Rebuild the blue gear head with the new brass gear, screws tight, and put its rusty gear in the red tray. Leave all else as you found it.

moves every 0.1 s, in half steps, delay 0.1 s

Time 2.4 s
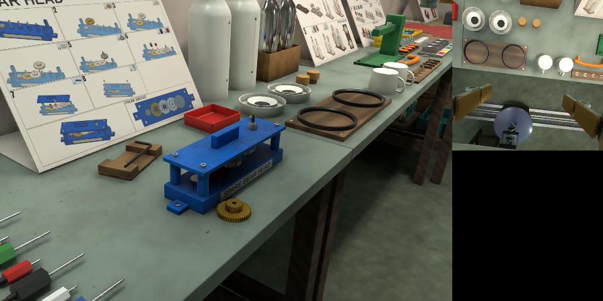C524 R627519507500600500561500579176e666330468

hold
B500503500
B500512500
B499524500
B499536500
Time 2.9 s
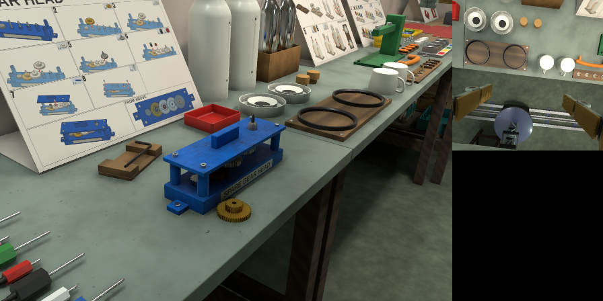C524 R624519503500600500561501579176e663330464

B499545500
B499553500
B499558500
B499562500
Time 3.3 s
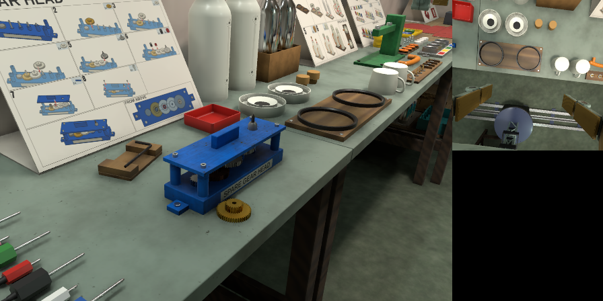C524 R611519486500600500561500579176e650330446

B499562500
B498559500
B498554500
B499548500
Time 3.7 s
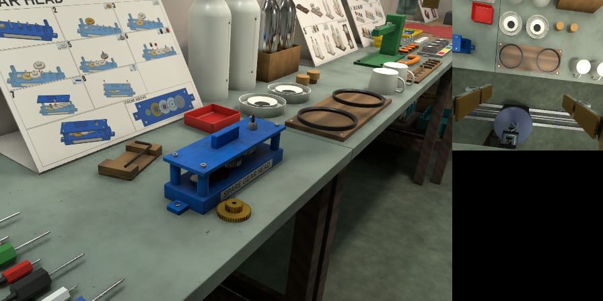C524 R596519465500600500561500579176e635330425

B500539500
B500528500
B499517500
hold
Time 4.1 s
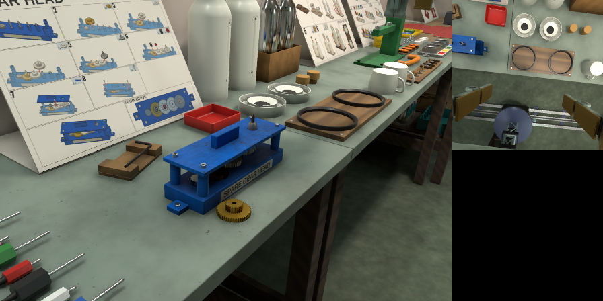C524 R588519454500600501561499579176e626330415

hold
hold
hold
hold
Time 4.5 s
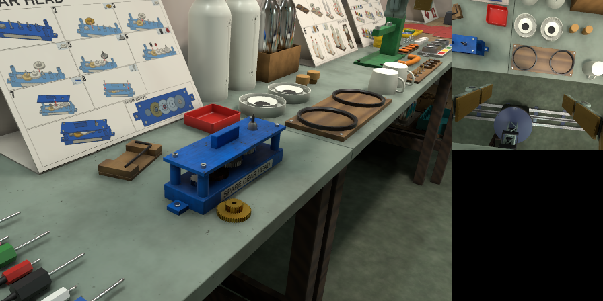C524 R588519454500600500561500579176e627330415

hold
hold
R484502491500514500460
R466504482500532500460
R448506470500548500460
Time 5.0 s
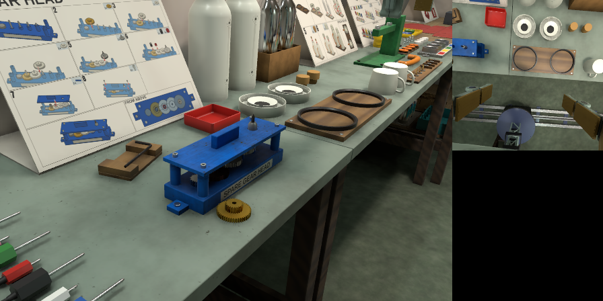C524 R585519452500600500570500571166e624331414

R439508464500560500460
R431510460500566500460
R430510461500566500460
R430508461498566501460
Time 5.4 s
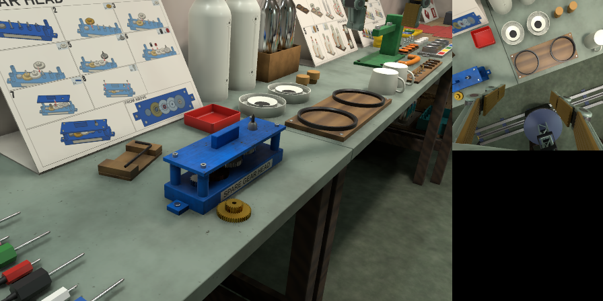C524 R570521444501600500595499531109e615334408

R430506461499566503460
R430508461499566503460
R430510461499566503460
R430510461499566503460
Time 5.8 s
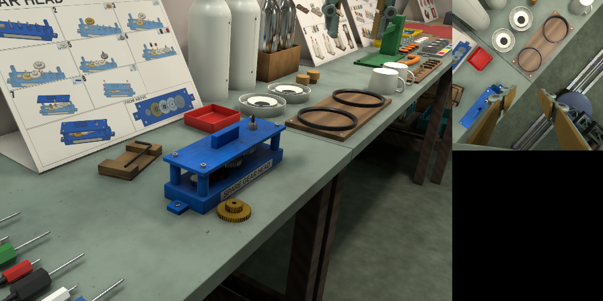C524 R555523436502600500598499481051e605338402

R430508461499566503463
R430508461501566504500
R430508461501566504500
R432510462499566503500
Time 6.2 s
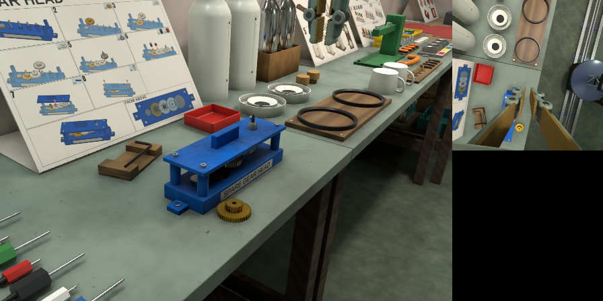C524 R540525428501600501577499436014e597342396

R433514463499568503500
R442526469499568503500
R453536474499568503500
R466550482501566504500
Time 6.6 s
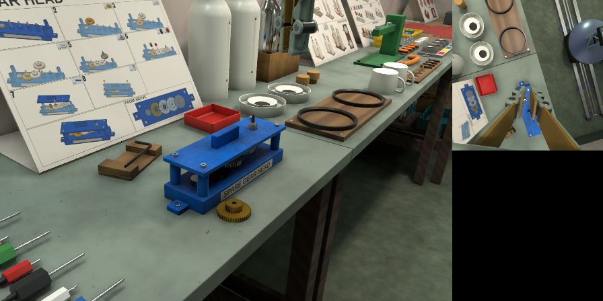C524 R527530421502600500535500406014e588350392

R479556488501562504500
R491556494501552504500
R497554499499544503500
R500540500499532503500
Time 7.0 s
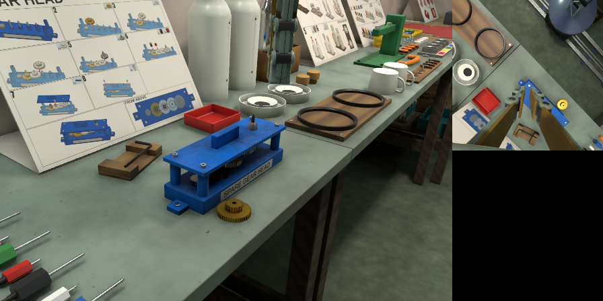C524 R524542419501600500494500400014e581358393

R501526502499520503500
R501512502
R500504500
hold
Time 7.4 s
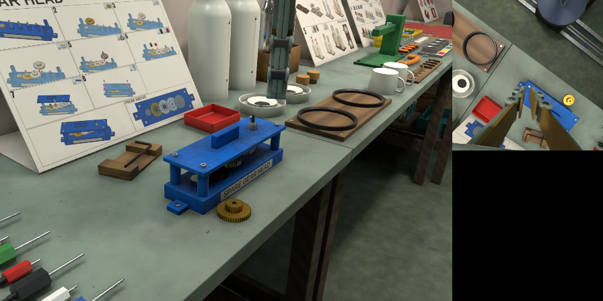C524 R524546420500600500485500401014e580361394

hold
hold
R502520496
R505540494
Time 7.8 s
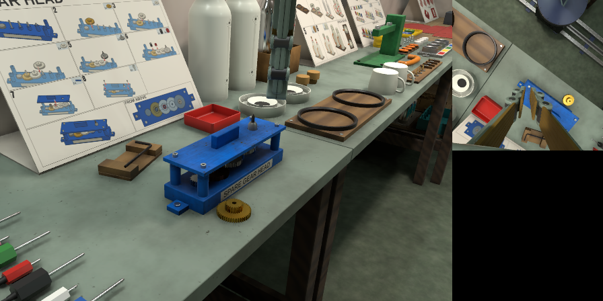C524 R524547419500600500486500401014e579361394

R505554494
R505552494
R502540496
R501528497
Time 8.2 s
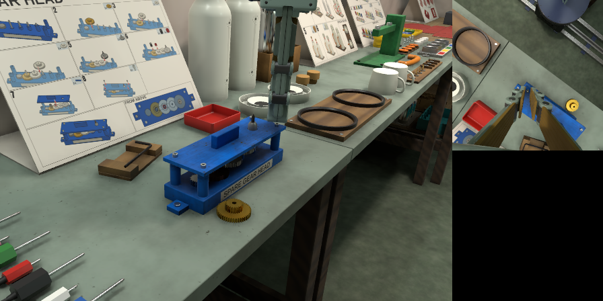C524 R525558418501600500486500401014e575369395

R500512500
hold
hold
R500504500500500500493
R500504500500500500493
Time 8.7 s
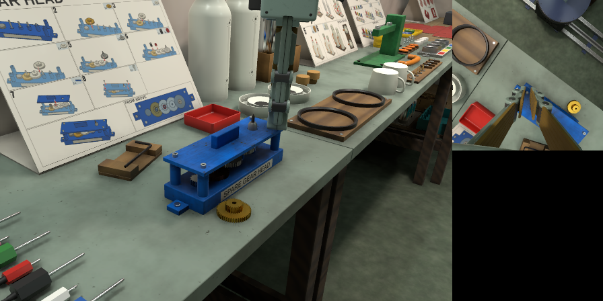C524 R525559418500600500486500401014e575369395

R500504500500500500493
R500504500500500500494
hold
hold
hold
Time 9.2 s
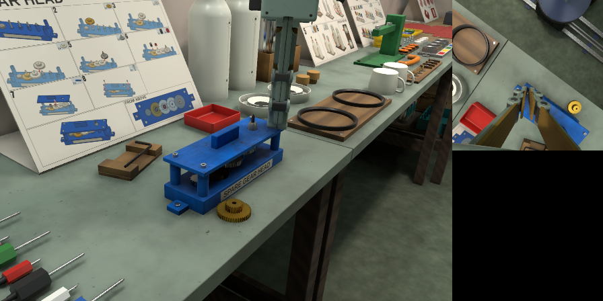C524 R525559418500600500485500401007e575369395

hold
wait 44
R499502498500466500500
R499502498500432500500
R499502498500420500500
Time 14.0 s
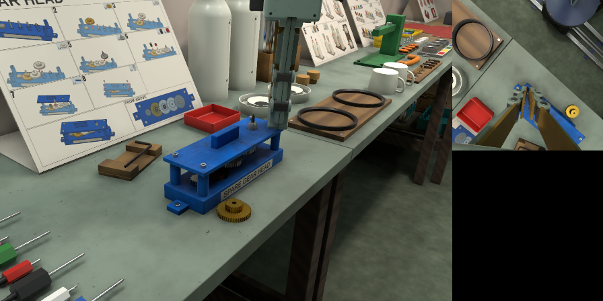C524 R525559418500600501510501400007e575369395

R499502498499420498500
R499502498499418498500
R499504498500418500500
R499504498498418501500
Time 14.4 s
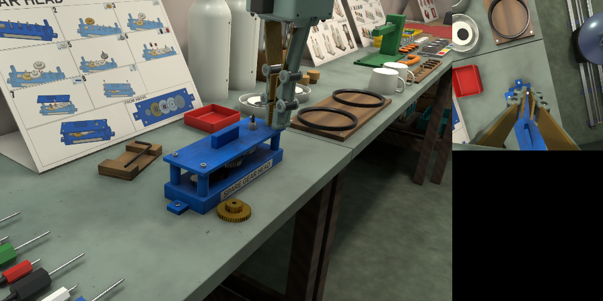C524 R525559418500600501564500424007e574369395

R499504498498418501500
R499504498500418500500
R499504498500420500500
R499504498500420500500
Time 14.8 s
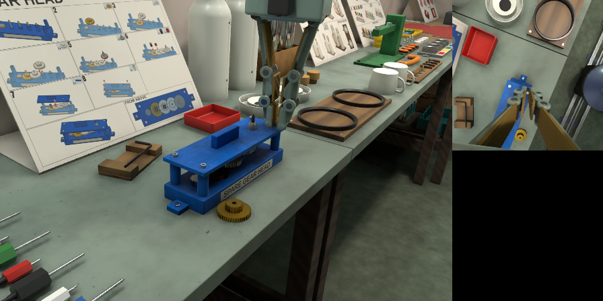C524 R525559418500600500597500474007e575369395

R499504498500418500500
R499504498500418500500
R499504498499418498500
R499504498499420498500
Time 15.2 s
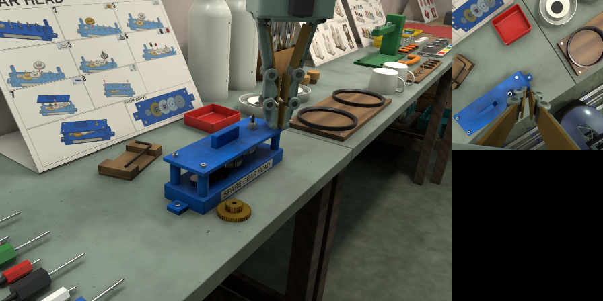C524 R525559418500600500594500534007e575369395

R499504498500420500500
R501504497498418501500
R499504498500418500500
R499504498500420500500
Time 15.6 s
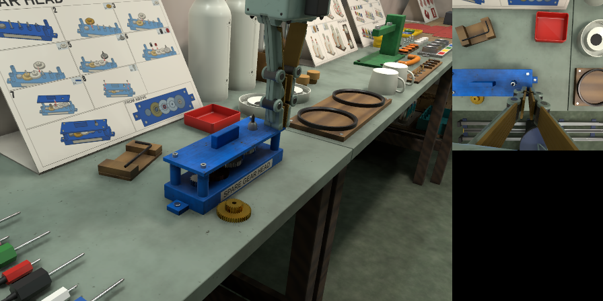C524 R525559418500600500558500581007e575369395

R499504498500420500500
R499504498498418501500
R499504498500418500500
R499504498500420500500
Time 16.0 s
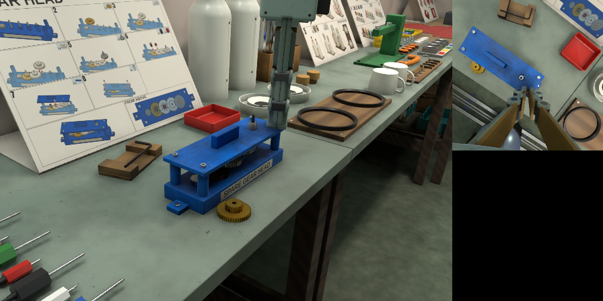C524 R525559418500600500501500600007e575369395

R499504498500420500500
R499504498500418500500
R499504498500418500500
R499504498500418500500
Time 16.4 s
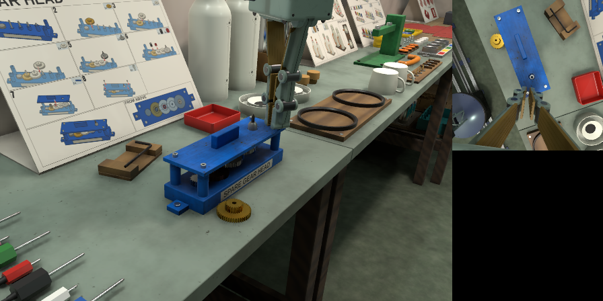C524 R525559418500600500444500583007e575369395

R499504498500418500500
R499504498500420500500
R499504498499420498500
R499504498499420498500
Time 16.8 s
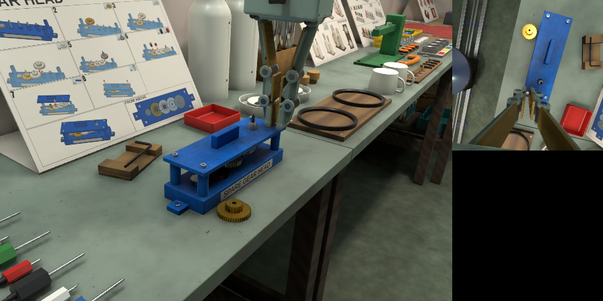C524 R525559418500600500407500537007e574369395

R499504498498418501500
R499504498498418501500
R500504500500418500500
R499504498500418500500
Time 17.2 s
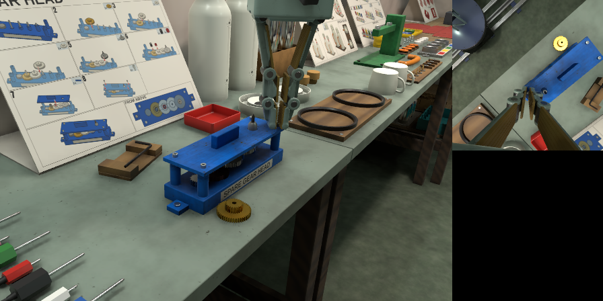C524 R525559418501600500403501477007e575369395

R499504498498420501500
R499504498498420501500
R500504500500428500507
R499504498500458500500
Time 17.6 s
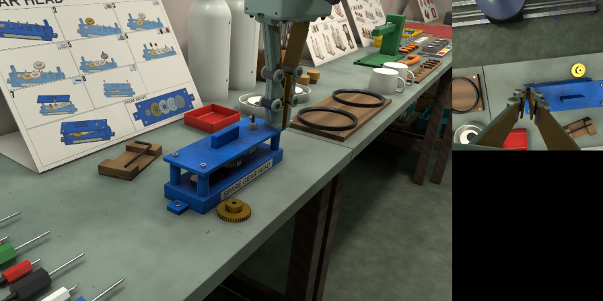C524 R525559418500600500431500427007e575369395

hold
hold
R500504500
hold
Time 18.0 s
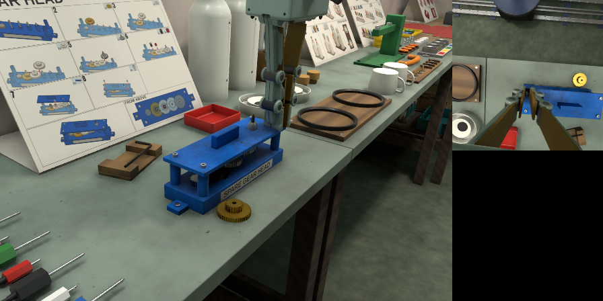C524 R525559418500600500435500424014e575369395

hold
R501502502
R501500502500506500500
R501500502500534500500
R500500500500564500500
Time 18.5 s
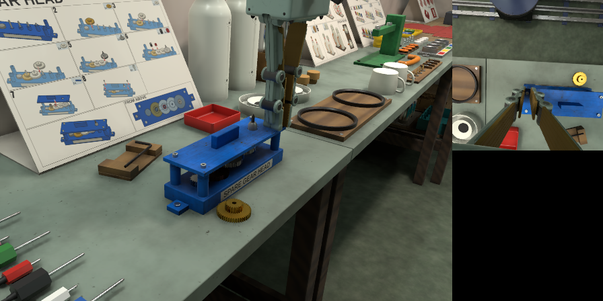C524 R525559418500600500428500431015e575369396

R500500500500578500500
R500500500500580500500
R500500500500580500500
R500500500500580500500
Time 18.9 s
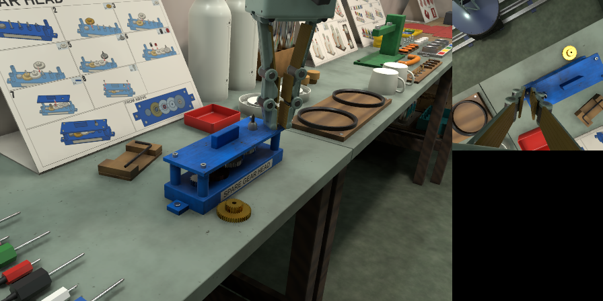C524 R525559418500600500401500484015e575369396

R500500500500580500500
R500500500500580500500
R500500500500580500500
R500500500500578500500
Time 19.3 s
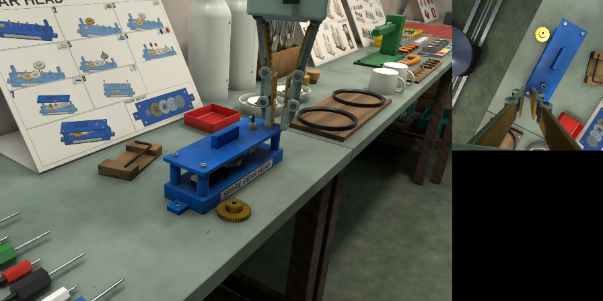C524 R525558418500600500410500543015e575369396

R500500500500578500500
R500500500500580500500
R500500500500580500500
R500500500499580498500
